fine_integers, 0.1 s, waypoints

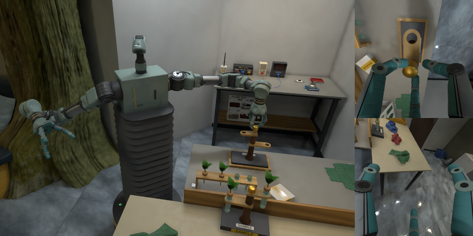R 287 -504 355, 83 33 -45, 34 -94 -6, 142, tips 0 -82 147, 71 41 147, -71 41 147. L 418 550 267, -1 0 -100, -100 4 1, 34, tips 0 28 144, 21 -8 145, -22 -9 146. Base. Camera 1378 -423 1058, -78 38 -50, 43 90 2
28745,-50424,35464,-24577,-3884,-14985,14210,0,-8185,14667,7069,4080,14674,-7071,4081,14674,41760,54988,26721,21731,-22586,-92,3389,0,2777,14385,2149,-797,14535,-2243,-893,14565,0,0,0

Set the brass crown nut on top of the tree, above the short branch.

28740,-50489,35440,-24570,-3883,-14998,14210,0,-8180,14669,7068,4079,14675,-7068,4079,14675,41746,54997,25619,21814,-22674,442,1954,0,2756,14378,1011,-626,14116,-1141,-671,14147,-30,29,0
